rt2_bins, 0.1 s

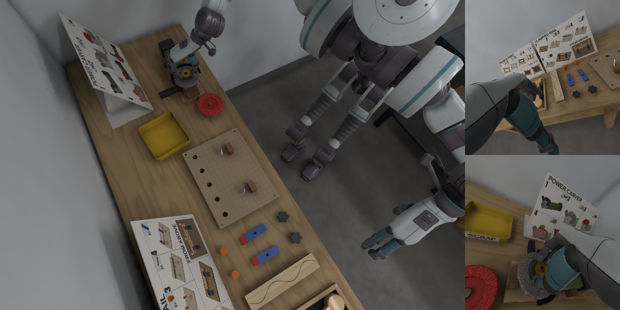R 537 -522 977, 1 -2 -100, 80 -60 2, 33, tips 26 29 153, 35 82 154, 8 83 154. L 549 381 1122, 0 0 -100, -100 0 0, 119, tips 21 14 152, 30 -130 154, 6 -130 154. Base. Camera 925 154 1868, -28 -27 -92, -72 69 1

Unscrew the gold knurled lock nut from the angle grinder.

0 128 128 129 128 128 122 183 128 128 128 128 128 128 128 128 128 128 128 128 128 128 128 0 128 128 128 128 128 128 128 128 128 128 128 128
